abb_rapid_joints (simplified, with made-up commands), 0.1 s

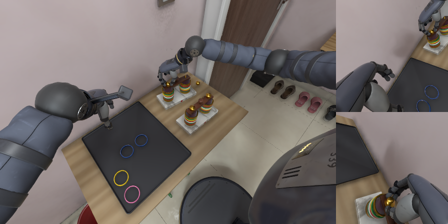R joints 52 31 -55 87 51 -63 11, 622 -110 131, 0 0 -100, 83 56 0, 15, tips 12 31 124, 24 60 125, 6 62 125, -10 42 56, -22 42 51. L joints 92 59 -93 114 70 -57 36, 539 200 253, 0 0 -100, -90 43 0, 64, tips 15 -7 124, 24 -86 126, 6 -86 126, -10 -40 66, -21 -38 59. Torso joints 751. Base. Camera 209 222 645, 45 -35 -82, -65 -76 -3
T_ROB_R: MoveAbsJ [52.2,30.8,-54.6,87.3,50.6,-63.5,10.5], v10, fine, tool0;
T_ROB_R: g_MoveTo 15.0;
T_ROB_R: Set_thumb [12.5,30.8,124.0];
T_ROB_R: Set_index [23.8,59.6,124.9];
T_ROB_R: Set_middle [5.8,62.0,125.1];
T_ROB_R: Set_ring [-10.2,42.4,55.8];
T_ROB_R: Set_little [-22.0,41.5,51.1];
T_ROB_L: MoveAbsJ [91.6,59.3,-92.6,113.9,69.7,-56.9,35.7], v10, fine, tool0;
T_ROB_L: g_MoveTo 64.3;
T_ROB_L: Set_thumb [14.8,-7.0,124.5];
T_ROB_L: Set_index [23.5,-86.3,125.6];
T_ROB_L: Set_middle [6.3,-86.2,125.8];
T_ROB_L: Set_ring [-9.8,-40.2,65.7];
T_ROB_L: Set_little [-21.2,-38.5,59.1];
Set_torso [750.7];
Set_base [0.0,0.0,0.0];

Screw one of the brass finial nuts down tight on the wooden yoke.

T_ROB_R: MoveAbsJ [51.4,29.9,-54.3,89.2,43.2,-66.3,21.5], v80, fine, tool0;
T_ROB_R: g_MoveTo 0.6;
T_ROB_R: Set_thumb [19.3,60.2,111.6];
T_ROB_R: Set_index [21.0,45.9,119.2];
T_ROB_R: Set_middle [5.3,47.5,118.2];
T_ROB_R: Set_ring [-10.8,42.7,55.4];
T_ROB_R: Set_little [-21.7,41.6,51.0];
T_ROB_L: g_MoveTo 64.2;
T_ROB_L: Set_thumb [14.4,-7.3,124.5];
T_ROB_L: Set_index [23.5,-86.5,125.6];
T_ROB_L: Set_middle [6.3,-86.4,125.8];
T_ROB_L: Set_ring [-10.2,-40.2,65.3];
T_ROB_L: Set_little [-20.4,-38.6,58.3];
